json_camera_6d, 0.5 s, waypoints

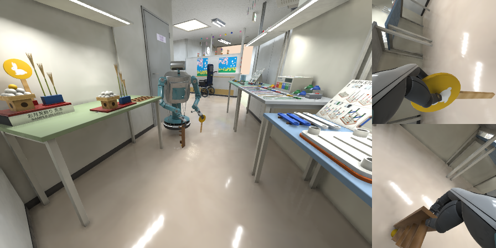R -33 27 1853, -7 92 39, 85 26 -46, 6, tips 14 32 124, 22 53 125, 4 55 125. L 251 -87 2098, 42 73 54, -46 -34 82, 3, tips 14 -35 124, 19 -53 126, 3 -54 125. Base. Camera 1036, -1 -93 -37
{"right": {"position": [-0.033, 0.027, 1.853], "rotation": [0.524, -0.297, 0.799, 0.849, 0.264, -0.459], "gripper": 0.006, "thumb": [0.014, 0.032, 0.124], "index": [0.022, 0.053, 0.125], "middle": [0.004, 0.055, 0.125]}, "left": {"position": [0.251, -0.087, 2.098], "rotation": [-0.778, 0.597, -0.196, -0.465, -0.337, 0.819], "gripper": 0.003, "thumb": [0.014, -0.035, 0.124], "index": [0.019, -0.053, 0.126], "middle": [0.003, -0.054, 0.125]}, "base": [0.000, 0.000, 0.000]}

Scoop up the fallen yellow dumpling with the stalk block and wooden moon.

{"right": {"position": [-0.033, 0.026, 1.852], "rotation": [0.524, -0.296, 0.799, 0.849, 0.265, -0.458], "gripper": 0.000, "thumb": [0.021, 0.063, 0.110], "index": [0.019, 0.031, 0.113], "middle": [0.004, 0.049, 0.122]}, "left": {"position": [0.251, -0.088, 2.098], "rotation": [-0.778, 0.597, -0.196, -0.465, -0.337, 0.819], "gripper": 0.000, "thumb": [0.016, -0.058, 0.115], "index": [0.020, -0.036, 0.118], "middle": [0.004, -0.046, 0.121]}, "base": [-0.023, -0.021, 0.000]}
